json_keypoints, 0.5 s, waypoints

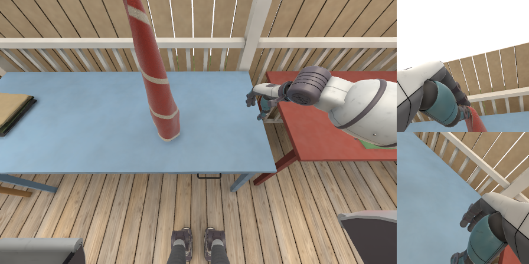R 570 -254 993, 0 0 -100, 95 31 0, 60, tips 21 18 153, 30 98 154, 6 98 155. L 562 166 1440, 42 -22 -88, -89 -29 -35, 0, tips 20 -46 154, 30 -62 155, 5 -61 154. Base. Head 0 58. Camera 134 0 1504, 53 0 -85, 0 -100 0
{"right": {"points": [570.2, -253.7, 1113.3, 532.4, -266.0, 993.2, 608.3, -241.1, 993.3], "thumb": [21.5, 17.8, 153.2], "index": [30.0, 97.9, 154.5], "middle": [5.9, 98.2, 154.6]}, "left": {"points": [511.1, 192.2, 1546.0, 552.7, 163.3, 1436.7, 570.5, 169.2, 1443.8], "thumb": [20.1, -45.9, 153.5], "index": [29.7, -62.4, 154.8], "middle": [5.0, -61.4, 154.1]}, "base": [0.0, 0.0, 0.000], "head": [0.001, 1.012]}

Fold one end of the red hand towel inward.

{"right": {"points": [569.7, -253.9, 1112.9, 531.9, -266.0, 992.8, 607.7, -241.2, 992.9], "thumb": [21.5, 17.6, 153.2], "index": [30.0, 97.8, 154.4], "middle": [5.9, 97.9, 154.6]}, "left": {"points": [460.7, 138.4, 1536.9, 507.3, 117.8, 1427.8, 524.6, 123.4, 1436.0], "thumb": [26.5, -83.3, 136.3], "index": [28.3, -36.2, 142.1], "middle": [6.7, -50.4, 147.6]}, "base": [0.0, -0.1, 0.000], "head": [0.002, 1.012]}
